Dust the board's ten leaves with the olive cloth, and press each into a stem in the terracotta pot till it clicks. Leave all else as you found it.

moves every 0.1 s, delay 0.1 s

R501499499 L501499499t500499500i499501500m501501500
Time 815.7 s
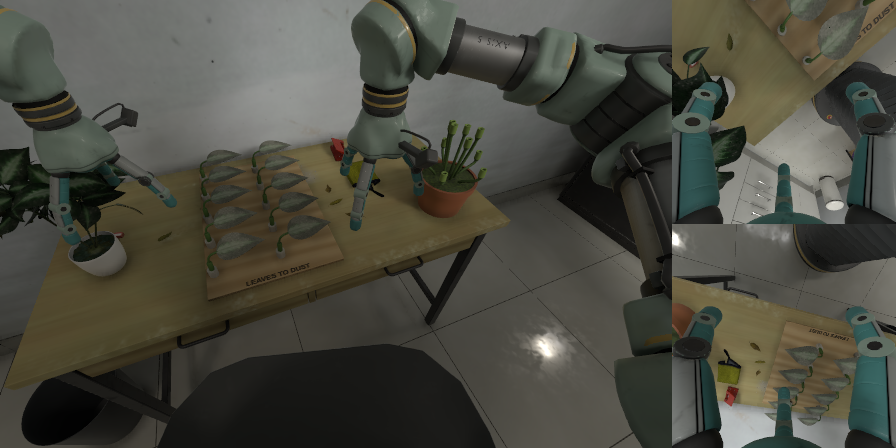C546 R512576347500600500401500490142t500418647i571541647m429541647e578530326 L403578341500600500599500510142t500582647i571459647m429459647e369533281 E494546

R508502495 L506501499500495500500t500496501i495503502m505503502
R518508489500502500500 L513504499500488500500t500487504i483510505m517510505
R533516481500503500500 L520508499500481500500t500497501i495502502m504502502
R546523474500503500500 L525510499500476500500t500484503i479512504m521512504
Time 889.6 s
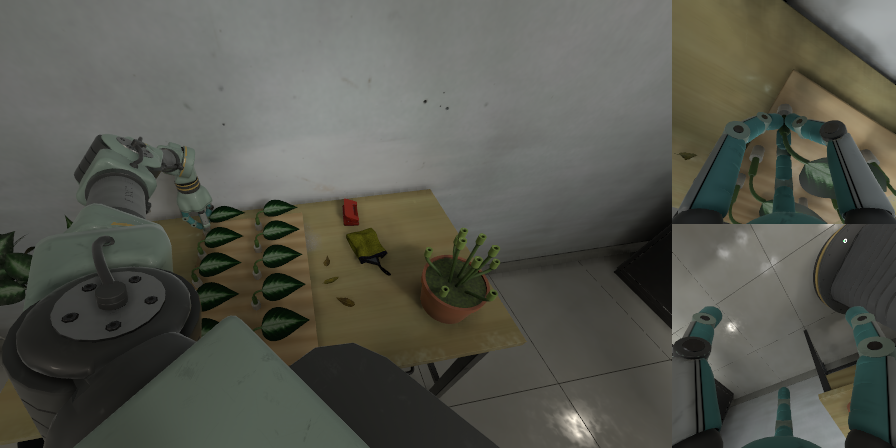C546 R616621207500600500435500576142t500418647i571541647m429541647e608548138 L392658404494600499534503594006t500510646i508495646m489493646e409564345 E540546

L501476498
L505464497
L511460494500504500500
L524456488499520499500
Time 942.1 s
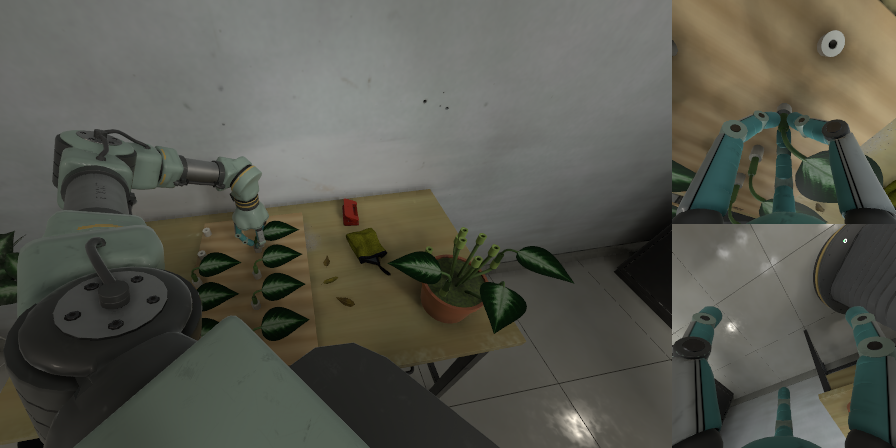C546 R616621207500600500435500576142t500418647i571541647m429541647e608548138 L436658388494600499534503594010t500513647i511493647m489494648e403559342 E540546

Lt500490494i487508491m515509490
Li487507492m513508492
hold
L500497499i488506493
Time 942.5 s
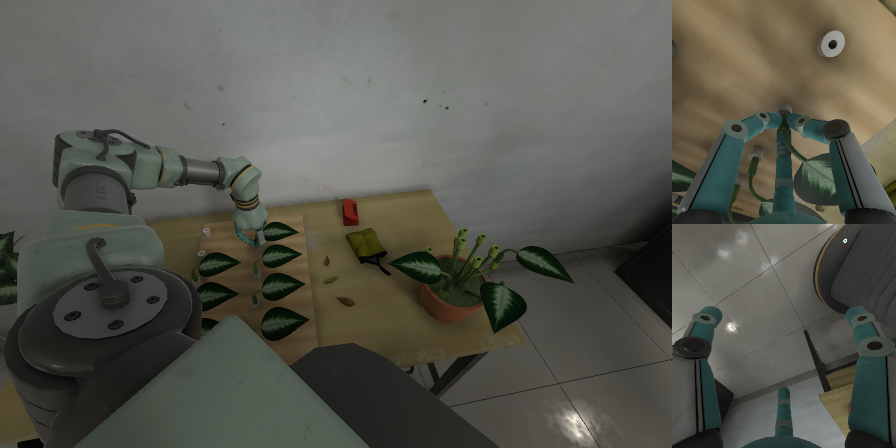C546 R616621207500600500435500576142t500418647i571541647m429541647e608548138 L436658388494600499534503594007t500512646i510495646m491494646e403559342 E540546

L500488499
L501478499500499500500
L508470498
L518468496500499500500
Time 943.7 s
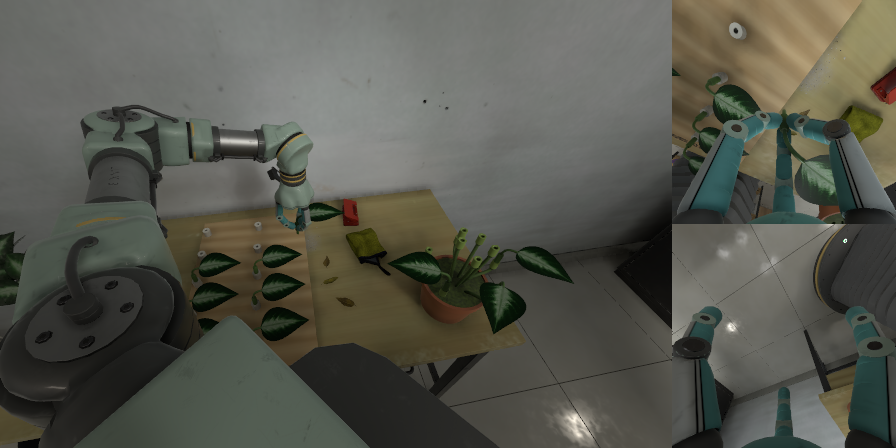C546 R616621207500600500435500576142t500418647i571541647m429541647e608548138 L473633382496600499528502596006t500512646i510495646m491495646e415554350 E540546

L569476487
L570476487500497499500
L570477488500498499500
L570478488500497499500
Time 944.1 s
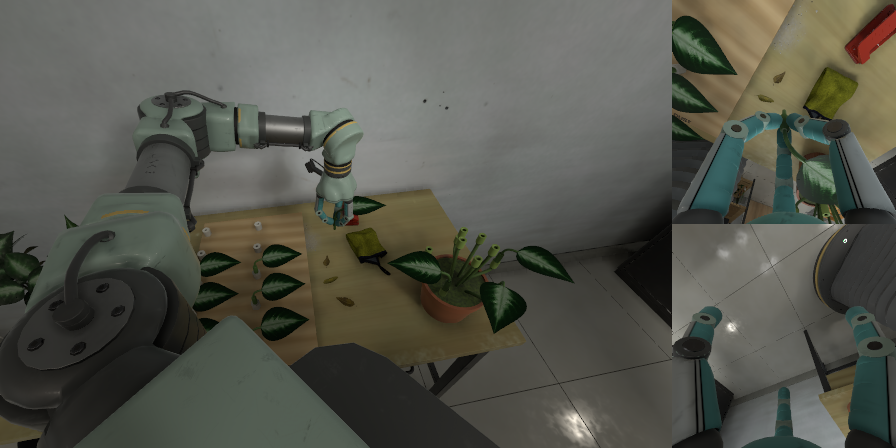C546 R616621207500600500435500576142t500418647i571541647m429541647e608548138 L501623377497600500524501597006t500512646i510495646m491495646e439551359 E540546

L570479488500497499500
L571480487
L571481487501498498500
L571483487501497498500
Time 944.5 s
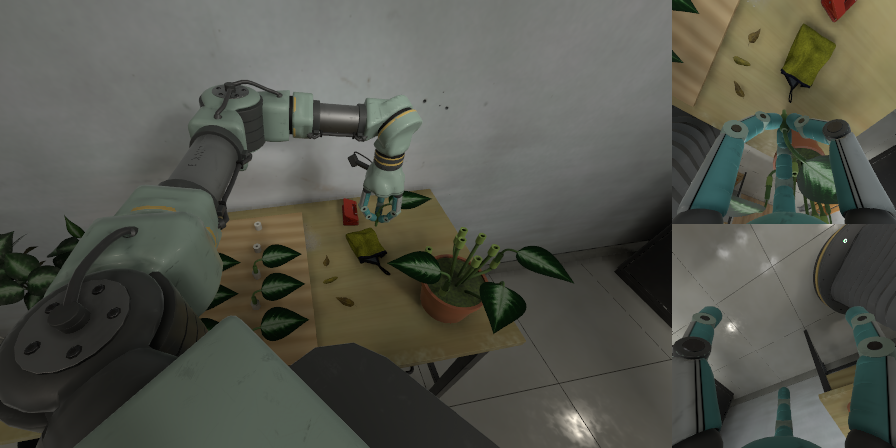C546 R616621207500600500435500576142t500418647i571541647m429541647e608548138 L528615373497600499521501598006t500512645i510495646m491495646e463549361 E540546

L569485488
L566487489500497499500
L559491490500497499500
L551495491501497498500
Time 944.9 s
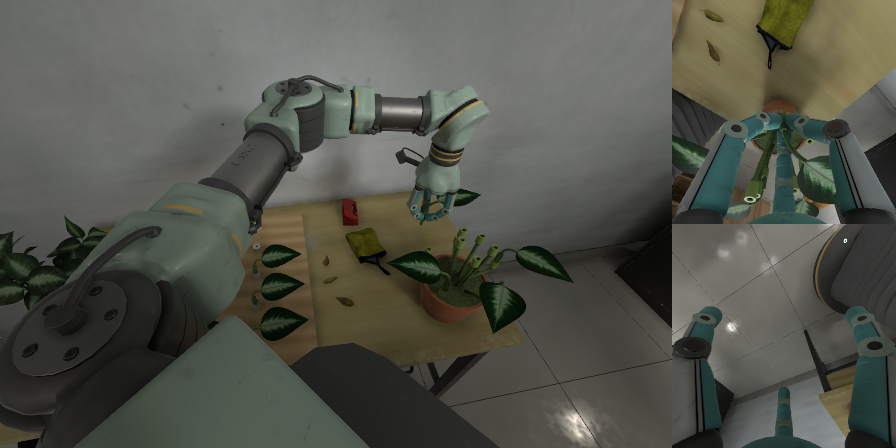C546 R615621207500600500435500576142t500418647i571541647m429541647e607548138 L550611370498600500518501598006t500512645i510495646m491495646e482547357 E540546

L540500492501497498500
L531503494
L520506496
L512507498
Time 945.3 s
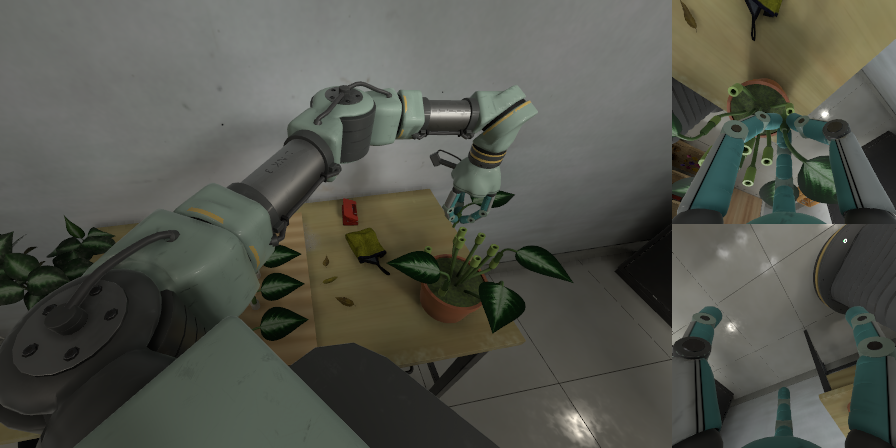C546 R615621207500600500435500576142t500418647i571541647m429541647e607548138 L567611367500600500514500599006t500512645i509495646m491495646e498548351 E540546

L505506499
L501504500
hold
hold
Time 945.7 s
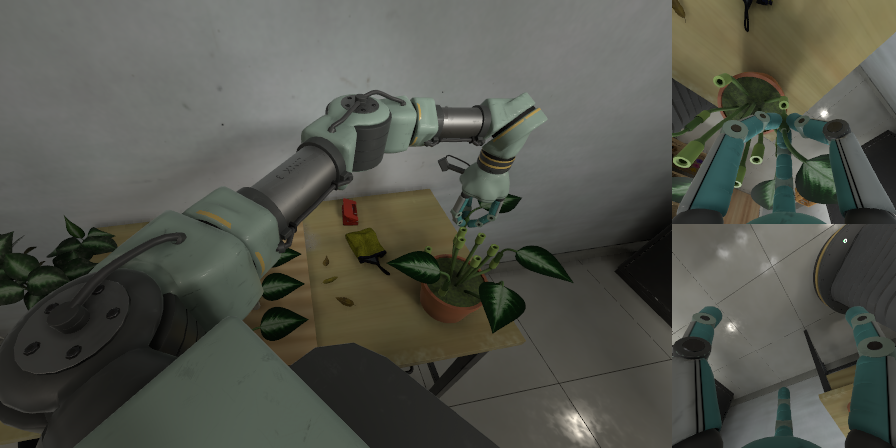C546 R615621207500600500435500576142t500418647i571541647m429541647e607548138 L571613367500600500514500599007t500512646i510494646m491495646e502549349 E540546

hold
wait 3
L497499500m511509494
hold
hold
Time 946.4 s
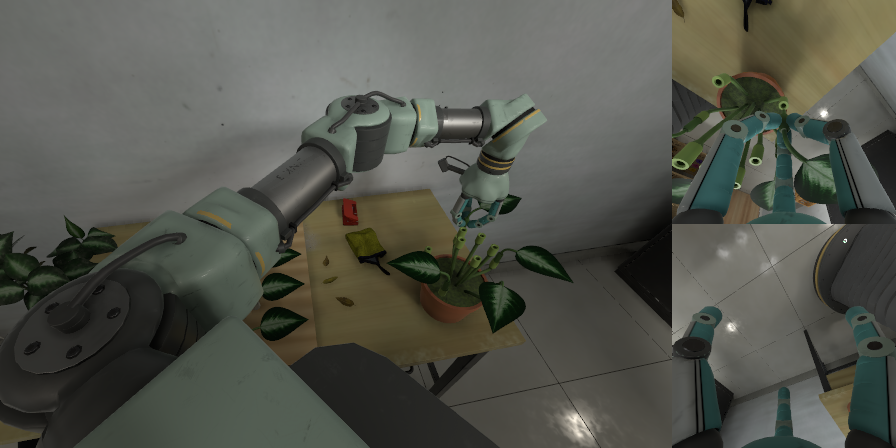C546 R615621207500600500435500576142t500418647i571541647m429541647e607548138 L571613367500600500514500599007t500512646i510494646m490495646e502549349 E540546

hold
L498503499
L497508499500500499500
L497511500
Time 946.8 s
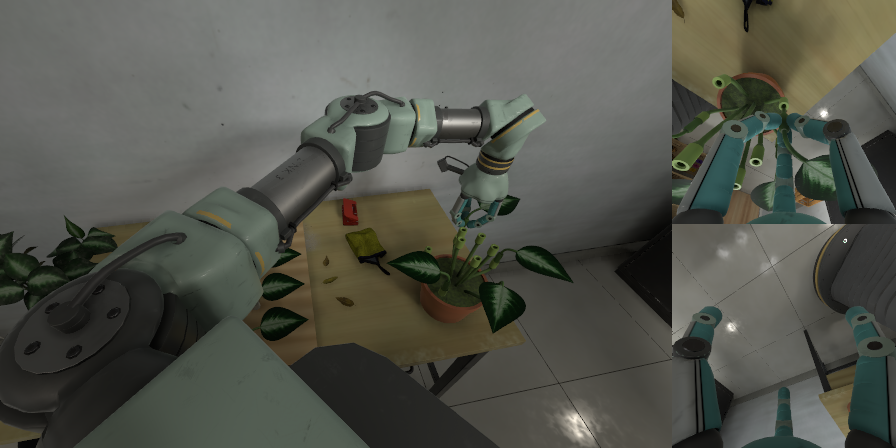C546 R615621207500600500435500576142t500418647i571541647m429541647e607548138 L570614367500600500514500599007t500512646i510494646m490495647e502550349 E540546

L498510500
L498511500i488506493m512509492
L498513499
L498514499t500490495m513509491
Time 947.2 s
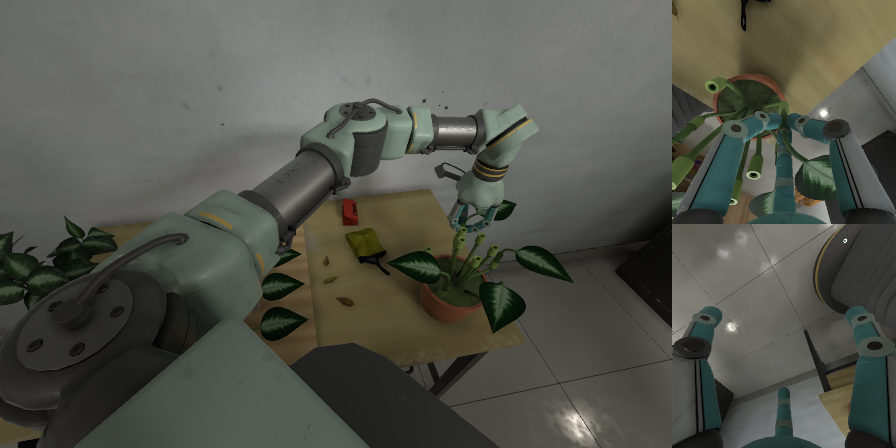C546 R615621207500600500435500576142t500418647i571541647m429541647e607548138 L571618367501600500514499599007t500512645i510494645m490495647e501553349 E540546

L497518500t500489495i486507492m515510490
L497520501t500487494i486508492m518510489
L496520502t500487493i487510492m520510487
L495518502i487511492m522509487
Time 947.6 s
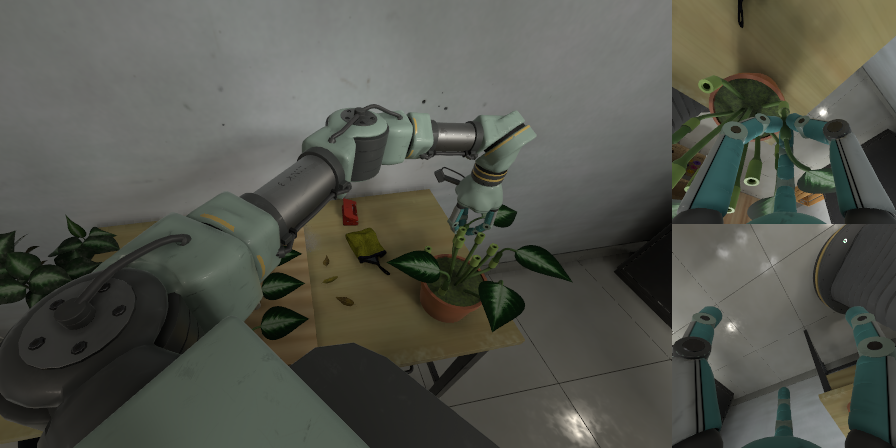C546 R615621207500600500435499576142t500418647i571541647m429541647e608548139 L571620367502600501514499599006t500511645i506493643m487497647e502554350 E540546

Li489512492
hold
hold
hold
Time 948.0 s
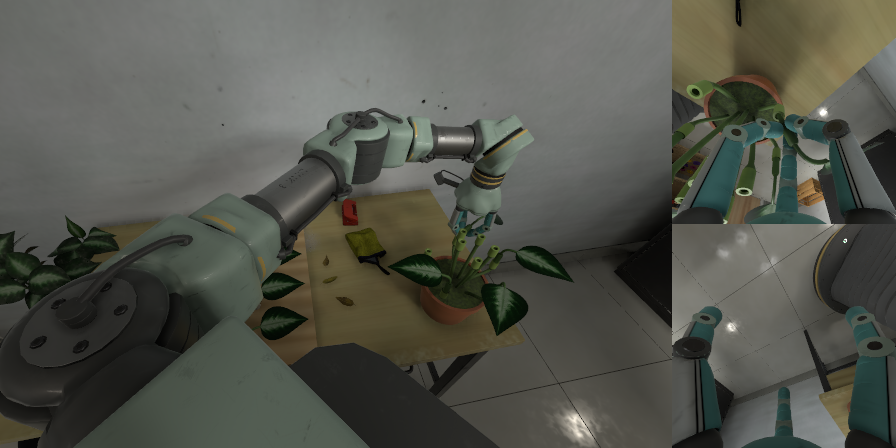C546 R615621207500600500435500576142t500418647i571541647m429541647e608548139 L571622367502600501514499599008t500510644i501491641m483500647e502556349 E540546

L496500501
L496494500
L496493500
L497494500
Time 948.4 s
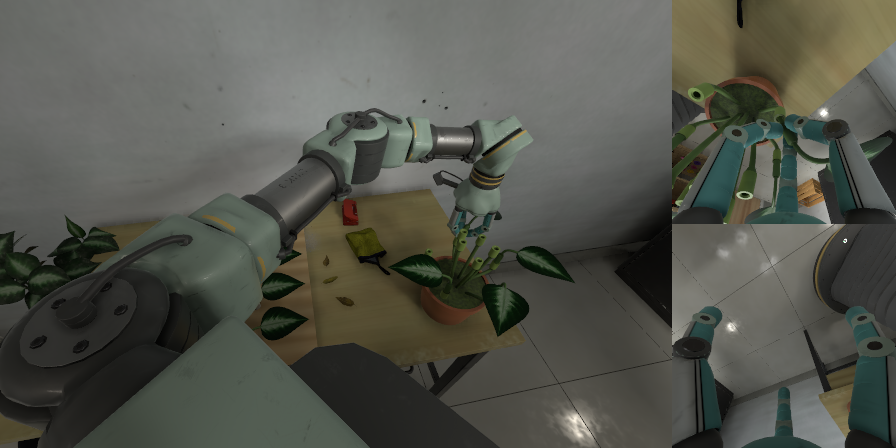C546 R615621207500600500435500576142t500418647i571541647m429541647e607548138 L571622367501600500514500599007t500510644i500491641m484500647e502555349 E540546

hold
hold
hold
hold
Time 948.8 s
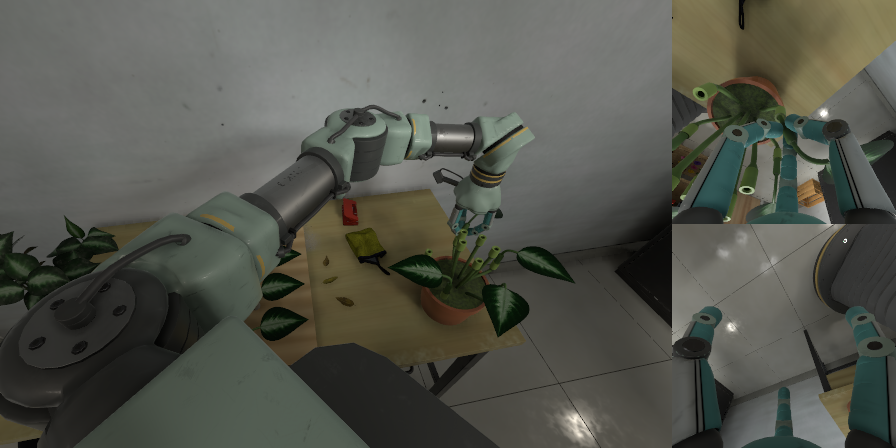C546 R615621207500600500435500576142t500418647i571541647m429541647e607548138 L570621367501600500514500599007t500510645i501491641m484500647e501554349 E540546

L498494500t500486492i490514491m527507484
L498488500t500483491i486516488m531509481
L498484499t500483490i486516487m531509480
L498483499t500488494i492512493m525505487
